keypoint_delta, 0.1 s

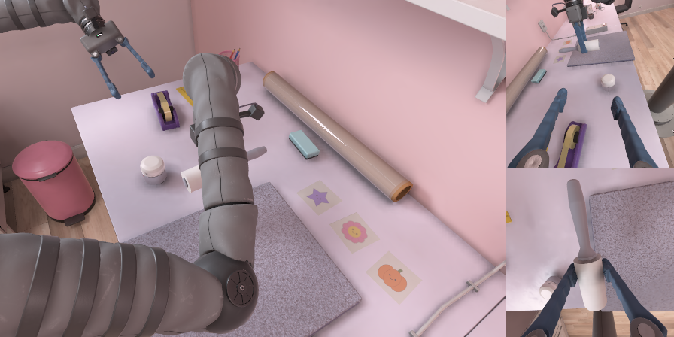R -63 526 482, -3 100 7, 54 8 -84, 47. L -302 457 731, 59 56 -58, -80 35 -48, 92. Camera 652, 4 73 68, 100 -5 0

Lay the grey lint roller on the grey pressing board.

R508500438510502482495497505 L500500500
